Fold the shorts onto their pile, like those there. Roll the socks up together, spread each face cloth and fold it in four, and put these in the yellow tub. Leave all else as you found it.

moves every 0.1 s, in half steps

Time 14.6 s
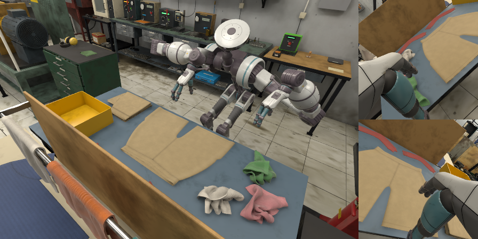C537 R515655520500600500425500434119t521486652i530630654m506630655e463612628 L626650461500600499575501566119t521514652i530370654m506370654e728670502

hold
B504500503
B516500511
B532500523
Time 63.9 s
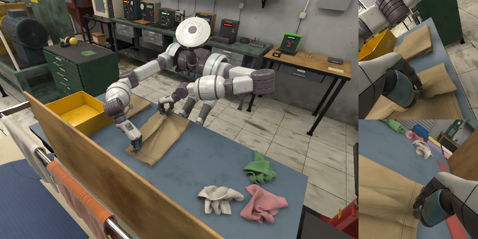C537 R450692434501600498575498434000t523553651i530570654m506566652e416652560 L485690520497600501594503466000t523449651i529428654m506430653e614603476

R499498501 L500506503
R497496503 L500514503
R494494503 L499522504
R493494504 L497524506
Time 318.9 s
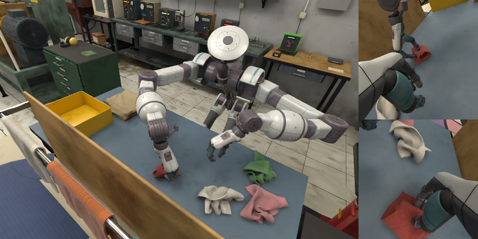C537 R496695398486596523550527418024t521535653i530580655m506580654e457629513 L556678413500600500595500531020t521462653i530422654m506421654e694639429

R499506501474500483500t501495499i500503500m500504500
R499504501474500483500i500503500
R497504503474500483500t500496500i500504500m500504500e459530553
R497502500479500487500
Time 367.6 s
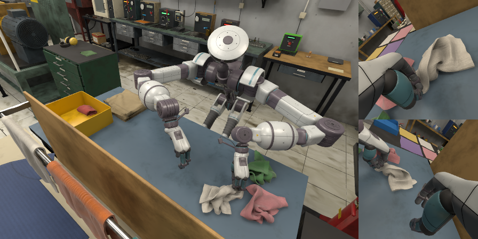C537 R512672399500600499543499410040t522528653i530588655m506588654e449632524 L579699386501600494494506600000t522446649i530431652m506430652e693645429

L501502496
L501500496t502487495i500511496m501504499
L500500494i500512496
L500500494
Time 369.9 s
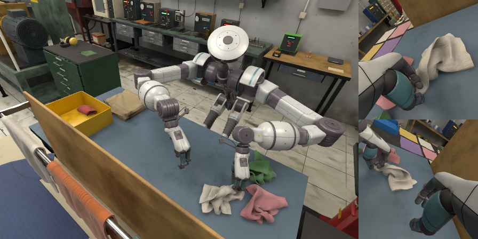C537 R512672399500600499543499410040t522528653i530588655m506588654e449632524 L579699387500600499494501600013t521459653i530425654m505426654e693645429

L500504506t500507500i499490500m500490501
L500504506t500502500i499496500m500495501
L500504506t500504500i500494500m500493501
L500504506
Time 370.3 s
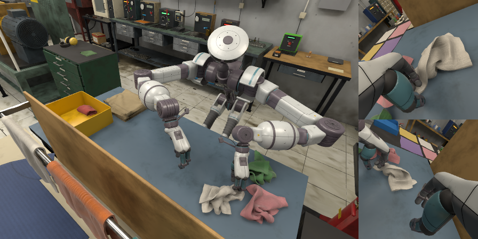C537 R512672399500600499543499410040t522528653i530588655m506588654e449632524 L579699388500600499494501600025t521463653i529417654m506419654e693645429

L500504506t500506500i500494500m500491500
L500504506t500503500i500497501m500494501
L500504506t500505500i500494500m500492500
L500504506i500496500
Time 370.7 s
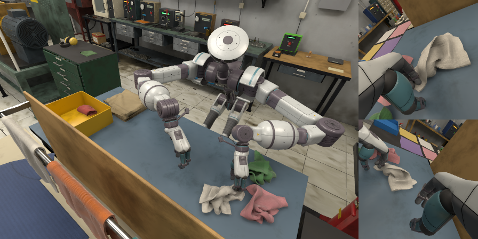C537 R512672399500600499543499410040t522528653i530588655m506588654e449632524 L579699389500600499494501600035t521468653i529413655m506413654e693645429

L500506506t500506500i500494500m500492500
L500504506t500506500i501494500m501492501
L500504503i501495500
hold
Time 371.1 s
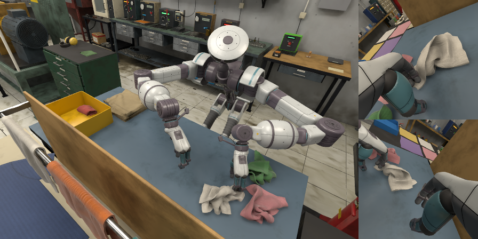C537 R512672399500600499543499410040t522528653i530588655m506588654e449632524 L579699390500600499494501600049t521474653i530406654m506405654e693645429

Li500499500
Li499500500m500499501
Lt501498500i500499500m500498500
L501500499499500501500t501494499i500502500m500501500
L503494497497500500500t500502500i500503500m500503500
L503488497494500500500
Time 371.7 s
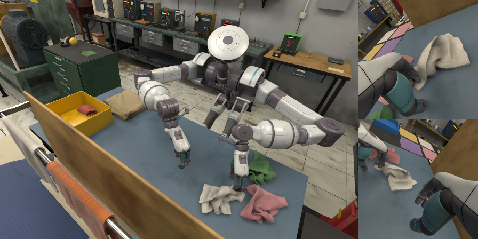C537 R512672399500600499543499410040t522528653i530588655m506588654e449632524 L579698390500600497494503600046t521474653i530407654m506407654e693645429

L503486497494500500500m499502500
L500488492
L497492483e493490496
L496498482
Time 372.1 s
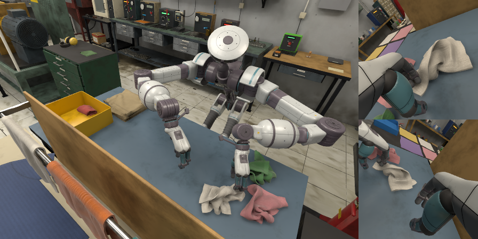C537 R512672399500600499543499410040t522528653i530588655m506588654e449632524 L579696388500600495494505600048t521476653i530408654m505408654e693644429

L496504487501500499500
L500512494503500500500
L500516497506500500500
L503516497
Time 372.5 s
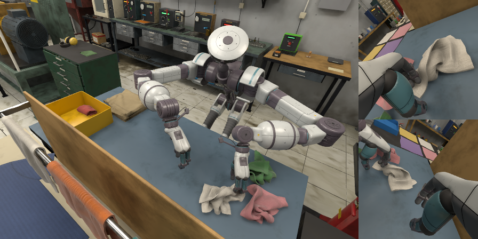C537 R512672399500600499543499410040t522528653i530588655m506588654e449632523 L579698386500600498494502600048t521476653i530408654m505408654e692644429

L500514497504500501500
L500512500m501500500
hold
Li500499501m501499501
hold
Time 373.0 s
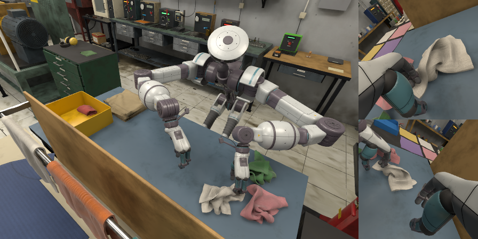C537 R512672399500600499543499410040t522528653i530588655m506588654e449632523 L579698386499600498494502600048t521476653i530408654m506408654e693645429

hold
L503512500499500499500t501499500i500501500m499500500
L504510499496500499500t501494499i500504499m500502499
L506510497t500499500i500502500m500502500
L504510496499500499500t500497500i500504500m500504500
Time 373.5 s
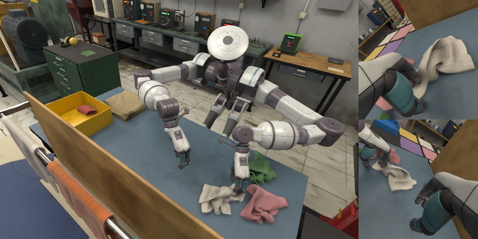C537 R511672399500600499543499410040t522528653i530588655m506588654e449632524 L579698386500600495494505600043t522473653i530411654m506410654e693645429

L501508496t500497501m500504501
L501508496t500495500m500501500
L501508496500500500500t501486497i500508499m500504499
L501508496499500499500t500499500i500501501m500503500
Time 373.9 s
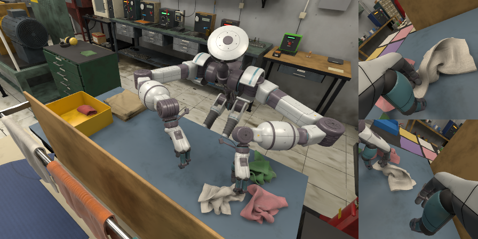C537 R512672399500600499543499410040t522528653i530588655m506588654e449632524 L579698385500600493494507600032t522467653i530415654m506414654e693645429

L501508496499500499500t499499501i500503501m500504501
L500508497499500499500t500499500i500502500m500501500
Lt501485496i500509497m500505498
L501508499t502479494i499512496m500506498
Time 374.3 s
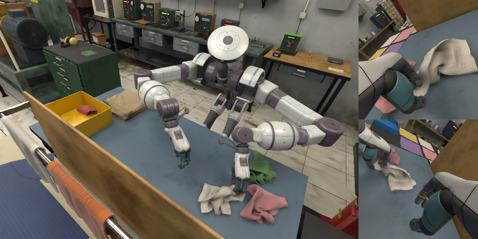C537 R512672399500600499543499410040t522528653i530588655m506588654e449632524 L579698384500600491494509599026t522464653i530419654m506417654e693645429

Lt501488497i500508498m500504499
Lt500499500i500501500m500501500
Lt499506503i500497502m500500501
Lt499507503i500496502m500499501
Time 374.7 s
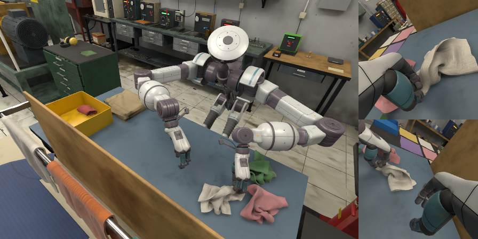C537 R512672399500600499543499410040t522528653i530588655m506588654e449632523 L580699384500600491494509599007t523452650i530427652m506421653e693645429

Lt499506502
Li500497502m500500501
Lt500504501
Li500497501
L500504500t500503501i500496501
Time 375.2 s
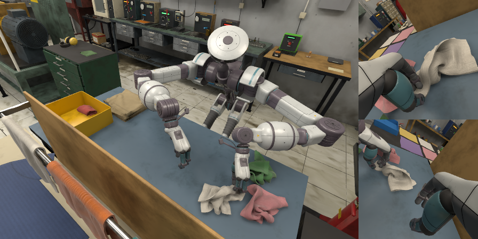C537 R512672399500600499543499410040t522528653i530588655m506588654e449632524 L579699384500600491494509599015t522459652i530426653m506421654e693645429

L500502500504500499500t500504501i500494501m500498500
L499496501508500500500t500506501i500494502
L500492500508500500500t500508501i500491501m500495501
L499488499507500501500t500504500i500495501m500498501
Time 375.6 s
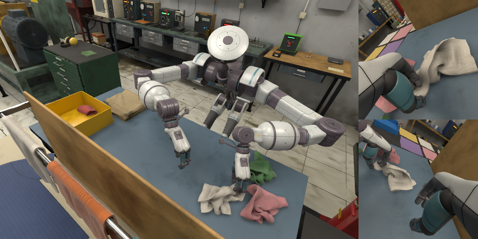C537 R512672399500600499543499410040t522528653i530588655m506588654e449632523 L579697385500600496494504600028t522466653i530419655m506418654e693645429

L499488499t500505500i500493500m500496500
L499488499t500501500i500497500m500499500
L499490496499500499500t500504500i500496500m500496500
L499492493497500500500t500502500i500499500m500498500
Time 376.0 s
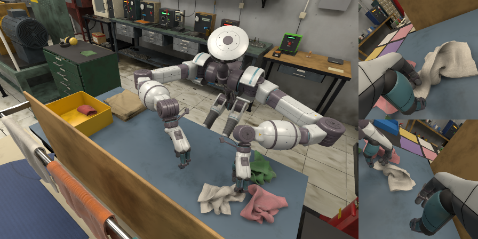C537 R512672399500600499543499410040t522528653i530588655m506588654e449632523 L579695384500600496494504600035t521469653i530414655m506414655e693644429

L497496494497500500500t500505500i500497500m500496500
L499498496497500500500m500497500
hold
Li500499500
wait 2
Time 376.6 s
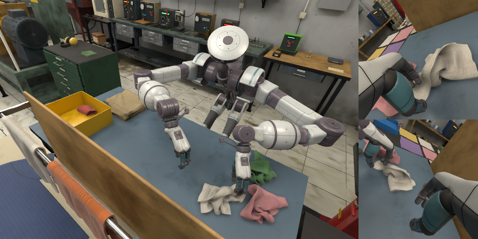C537 R512672399500600499543499410040t522528653i530588655m506588654e449632524 L579695383500600495494505600042t521473653i530411655m506411655e692644428

L501504499
L501508499499500499500t500499500i500501500m500501500
L500512497497502500500
L500514497497504500500
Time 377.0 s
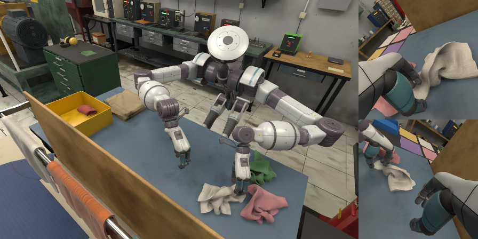C537 R512672399500600499543499410040t522528653i530588655m506588654e449632524 L579696383500600494495506600041t521473653i530412655m506412655e692645429

L501514496
L501514496500502500500
L500512497499502501500
L500512497
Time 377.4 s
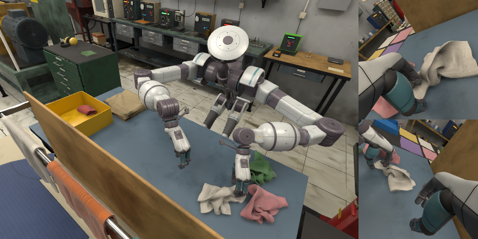C537 R512672399500600499543499410040t522528653i530588655m506588654e449632524 L579698382500600492497508600039t521472653i530414654m506412655e693645429

L500510497500502500500
hold
Li501497501
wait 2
L501508499501500499500t500499500i500499500
L500508497t500494499i500503499m500502499
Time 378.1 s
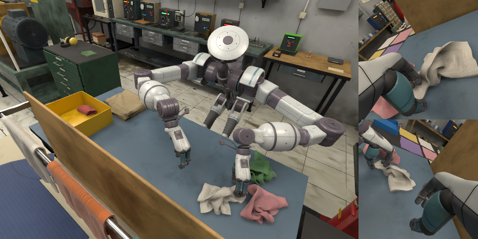C537 R512672399500600499543499410040t522528653i530588655m506588654e449632524 L579698382500600491497509600039t521472653i530414654m506412654e694645429

Lt500498500i500501500m500501500
L500508497500500500500t500496500i500503500m500504500
L500508497t500497501i500502501
L500508497499500499500t500496500i500503501m500504500
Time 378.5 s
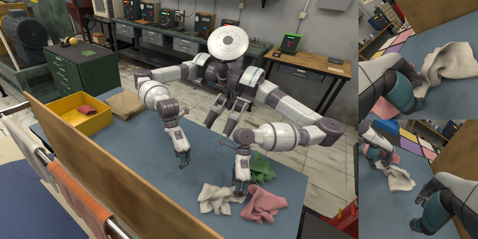C537 R512672399500600499543499410040t522528653i530588655m506588654e449632523 L579698381500600490497510600032t522468653i530417654m506415654e694645429

L500508497t500496500i500503500m500504500
L500508497t500496499i500504500m500504500
L501508496500500500500t500496500m500504500
L501508496t500494498i500503499m500502499
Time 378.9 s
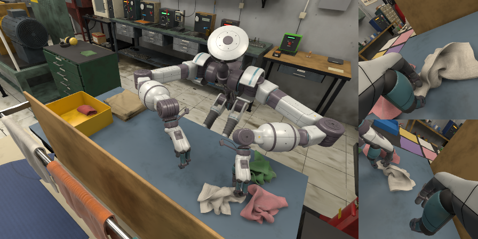C537 R512672399500600499543499410040t522528653i530588655m506588654e449632524 L579698380500599489497511599024t522463653i530420654m506419654e693646429

L500510497499500499500t501483495i500510497m500505498
L500508497499500499500t502474491i499516495m500508497
L500508497497500500500t502478492i499515495
L500506497m500505499
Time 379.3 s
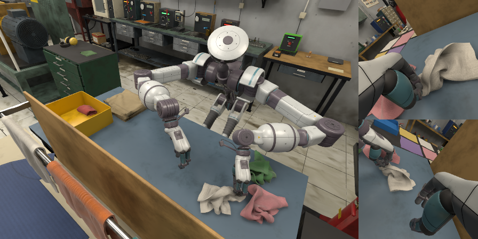C537 R512672399500600499543499410040t522528653i530588655m506588654e449632524 L579698379500599487497513599000t523443647i529432651m506426652e693646429

L500504497499500499500i500509497m500505499
L500504497499500499500t502490496
Lt502489496i500511497m500504499
Lt502488496i500512496m500504499
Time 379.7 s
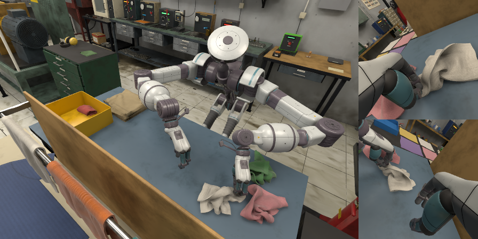C537 R512672399500600499543499410040t522528653i530588655m506588654e449632524 L579698379500599485497515599000t522444648i529431652m506429652e693646429

Li500512496m501504499
L500506497t502486495i500513495m501505499
Li500514495
Lt502485494m500505498
Li499515495m500505498
Lt503485494m500504499
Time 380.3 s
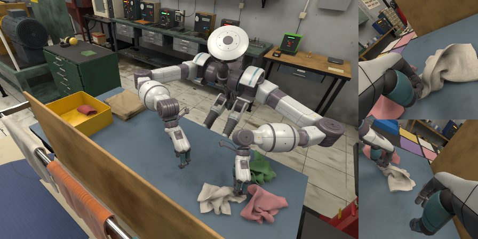C537 R512672399500600499543499410040t522528653i530588655m506588654e449632523 L579698379500599485497515599000t522443649i530432653m506434651e693646429

Lt503484493i499515494
Li499516494
L501504499503500500500t503483493m500503499
L501498499506502500500
L500494497510502499500t502490496i499511495m500501499e501488499
